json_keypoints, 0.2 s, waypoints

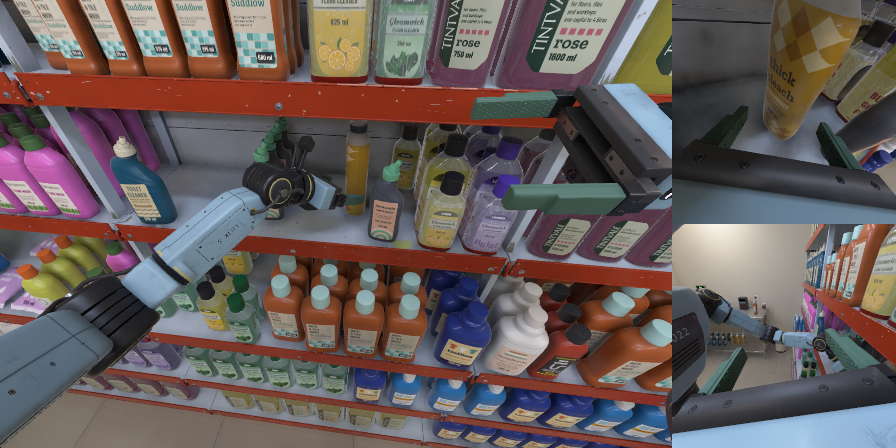R 362 -108 335, -4 100 -7, 97 6 23, 110. L 658 65 79, 69 -56 -46, -63 -78 0, 96. Camera 105 10 450, 75 9 -65, 12 -99 0
{"right": {"points": [367.3, -227.9, 343.9, 299.0, -112.1, 320.2, 425.1, -104.5, 350.8]}, "left": {"points": [574.6, 131.5, 134.1, 621.2, 19.6, 78.9, 694.0, 109.7, 79.2]}}

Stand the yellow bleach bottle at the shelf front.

{"right": {"points": [367.1, -228.0, 344.0, 298.8, -112.2, 320.3, 425.0, -104.6, 350.9]}, "left": {"points": [601.0, 110.4, 134.0, 649.0, -0.2, 78.8, 719.6, 87.8, 79.2]}}
